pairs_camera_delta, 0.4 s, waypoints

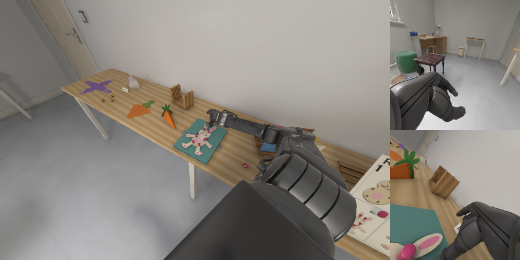R 90 -66 847, -14 40 90, -18 -91 37, 61, tips 12 -11 103, 13 89 104, 6 36 62, -8 34 56, -18 33 50. L -539 482 351, -4 -2 100, 100 -3 3, 14, tips 12 -20 105, 13 -58 105, 6 -37 62, -8 -34 55, -18 -33 50. Base. Head -40 46. Camera 607, 0 -69 -72

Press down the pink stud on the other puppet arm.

R: position x=-2 y=-8 z=-7 rotation rx=+0.1 ry=+0.0 rz=+0.0 grip=-1 thumb thumb_x=+1 thumb_y=+0 thumb_z=+0 index index_x=+0 index_y=+0 index_z=+0 middle middle_x=+0 middle_y=+1 middle_z=-1 ring ring_x=+0 ring_y=+0 ring_z=-1 little little_x=+0 little_y=+0 little_z=+0 | L: position x=+0 y=+0 z=+0 grip=-1 thumb thumb_x=+0 thumb_y=+0 thumb_z=+0 index index_x=+0 index_y=+1 index_z=+0 middle middle_x=+0 middle_y=+0 middle_z=-1 ring ring_x=+0 ring_y=+0 ring_z=+0 little little_x=+0 little_y=+0 little_z=+0 | head pan=+0.1 tilt=+0.0
